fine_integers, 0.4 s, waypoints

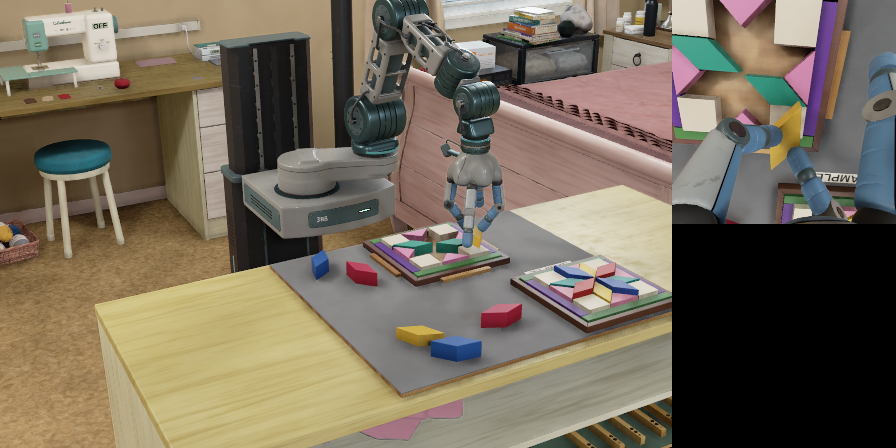R 476 192 94, 0 0 -100, 65 76 1, 14, tips 0 -15 157, 110 0 149, 0 18 158, -109 0 149. Base. Camera 1927 -815 825, -83 40 -38, 44 90 -3
47574,19244,9390,10857,29448,98,1388,0,-1532,15744,11005,0,14926,0,1757,15792,-10920,0,14939,0,0,0

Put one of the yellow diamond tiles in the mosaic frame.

45586,12209,8829,12024,29004,-36,0,0,-1089,15527,11012,0,14916,0,1107,15504,-11008,0,14896,12,0,4
